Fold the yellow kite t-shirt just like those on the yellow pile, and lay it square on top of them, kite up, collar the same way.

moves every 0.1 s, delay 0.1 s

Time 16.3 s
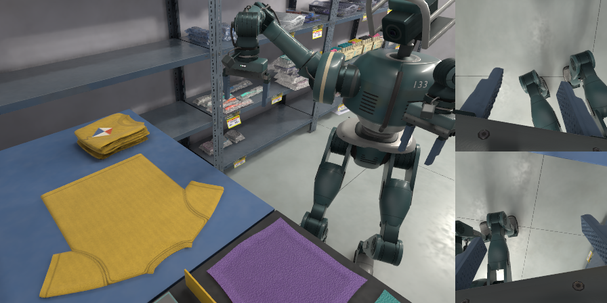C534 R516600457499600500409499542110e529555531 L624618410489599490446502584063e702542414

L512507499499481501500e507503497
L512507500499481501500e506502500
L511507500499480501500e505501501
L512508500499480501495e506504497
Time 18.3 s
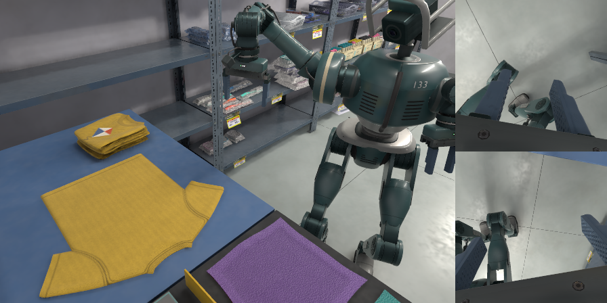C534 R516600457499600500409499542110e529555531 L645630410503598480401500488043e712548410

L501500500499499500500e501500499
Le501500500
L500500500500500500500
hold
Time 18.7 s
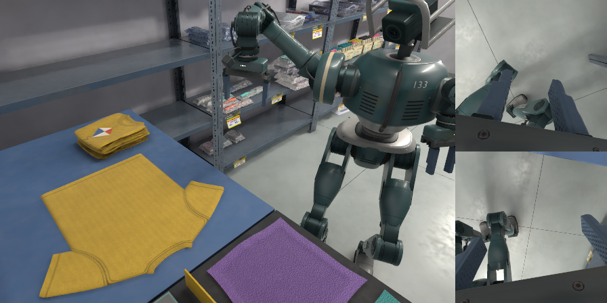C534 R516600457499600500409499542110e529555531 L645631410503598479401500486043e712549409

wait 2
R499501502500501500500
R497502504499503499500
R495504506498504499500
R494506509498505498500
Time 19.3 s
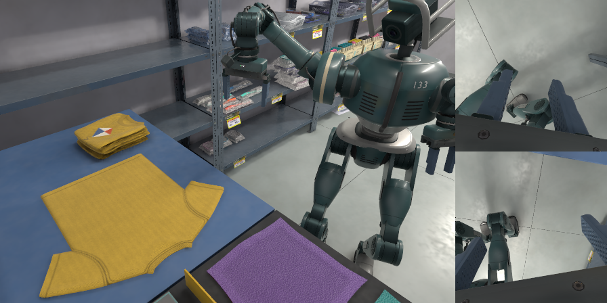C534 R515601458500600500410500544110e529556531 L645631410503598479401500486043e712549409

R493508510497507498500
R492510512497508497500e497513516
R492513512496509496500
R494516511496510495500
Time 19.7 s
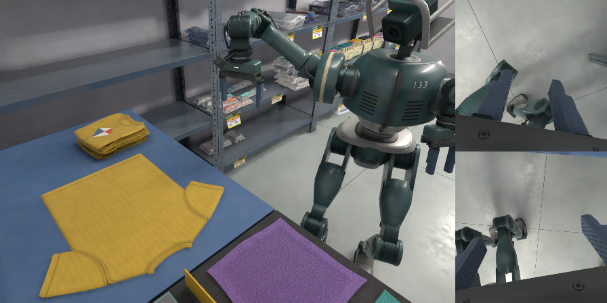C534 R512604462503600495415505552110e527561537 L645631410503598479401500486043e712549409

R495519510496510494500
R497521507496509494500
R500524503495509493500e492532512
R504526499495508492500e490537508
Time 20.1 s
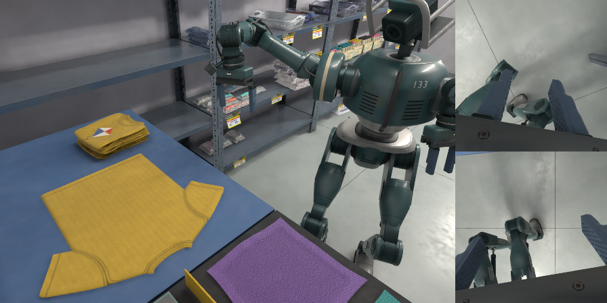C534 R510611466510599488424515563110e524571544 L645631410503598479401500486043e712549409

R508528494496507491500e489538503
R513528488496505491500e489538498
R518526482496503492500e488539492
R523524476497501492500e487537486
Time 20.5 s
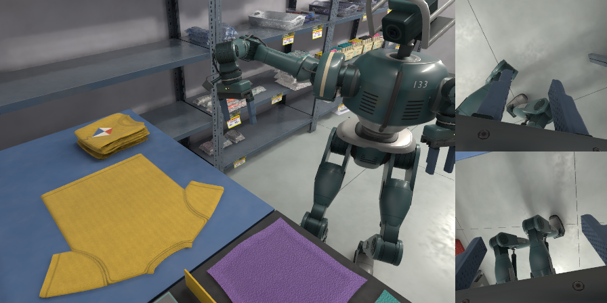C534 R513623464521596480434529569110e520587546 L645631410503598479401500486043e712549409

R527521471498500493500e487533479
R531518467498498494500e487531473
R536513465498496496500e488526468 Le499498500
R539509464498495498500e489519464
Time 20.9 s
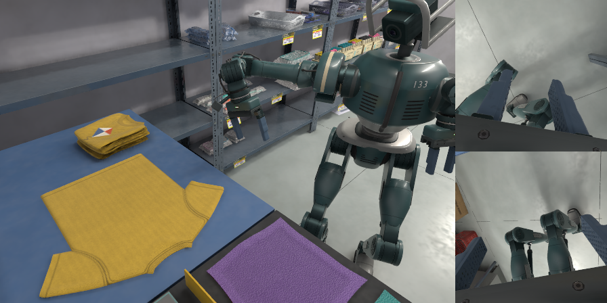C534 R524632453531592477437538568110e515602537 L645631410503598479401500486043e712548409

R542504464498494500500e490512461
R543501467499493501500e492506458
R543498470499492504500e494500457
R542497473499492506500e497494454
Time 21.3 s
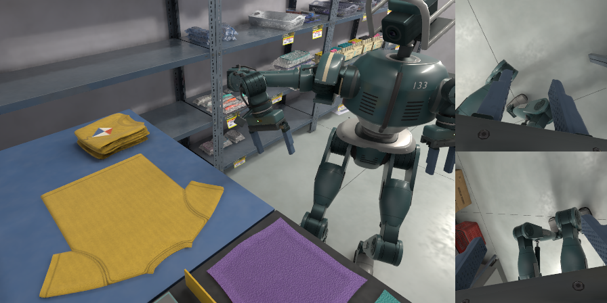C534 R541634438534591478432540561110e511608521 L645631410503598479401500486043e712549409

R541496477500492507500e499489455
R538496481500493509500e501483458
R534496485499494510500e503479463 Le500500499
R530496488498494511500e506475467
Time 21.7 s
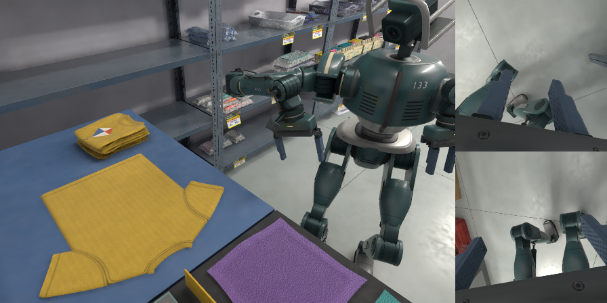C534 R559633428526595481422532553110e511603502 L645631410503598479401500486043e712549409

R526496490499494512500e507474469
R521497492499496512500e509474472
R517498495498497512500e510474477
R513498497498497511500e510475482
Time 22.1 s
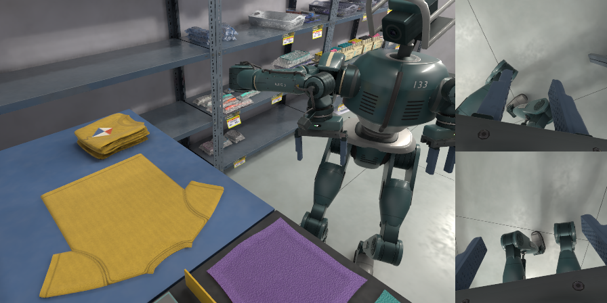C534 R570632424511597481414519546110e514593488 L645631410503598479401500486043e712549409

R510498497499498510500e510476484
R507499498499498509500e510479487
R505499498498499508500e509482490
R503499499498499507500e507486493
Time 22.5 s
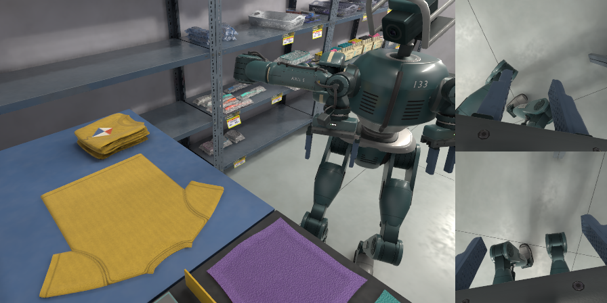C534 R575631423497598479410507543110e518583482 L645631410503598479401500486043e712548409

R502499499499499505500
R501499500500500503500
Re502496499
R500500500
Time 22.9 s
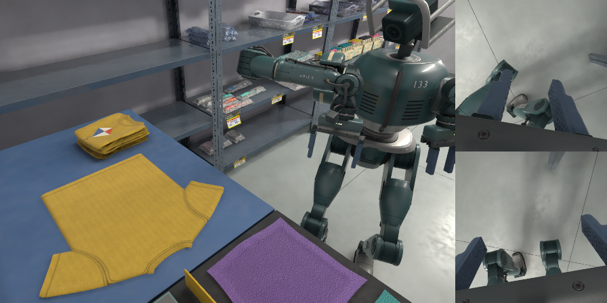C534 R576631422489597477409500542110e521579479 L645631410503598479401500486043e712548409

hold
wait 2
B501499499
B503496498
B505492496
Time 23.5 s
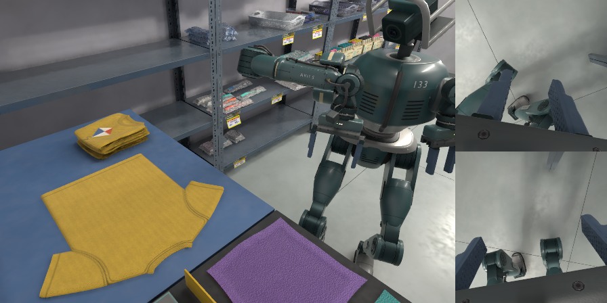C534 R575631423489597477410500543110e521578479 L645631410503598479401500486043e712549409

B508488494
B510485492
B512483491
B514480489
